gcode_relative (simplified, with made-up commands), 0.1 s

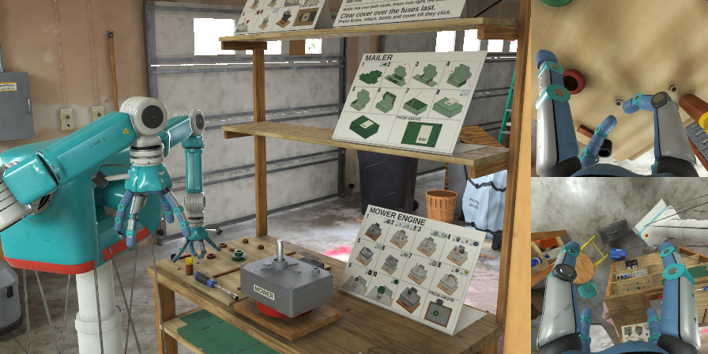R 388 -326 444, 0 1 -100, 0 100 1, 126, tips 0 -73 123, 72 0 123, 0 72 123, -72 0 123. L 49 544 36, 0 0 -100, 81 -59 0, 16, tips 0 15 111, 94 0 110, 0 -15 111, -95 0 110. Base. Camera 906 -1187 751, -31 93 -21, 95 32 -2

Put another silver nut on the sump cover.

T2 G91 G1 X0.1 Y1.0 Z-7.2 A0.0 B0.0 C2.9 S18.6
T2 M100 (thumb) 0.0 2.4 -0.1
T2 M100 (middle) 0.0 -1.1 -0.4
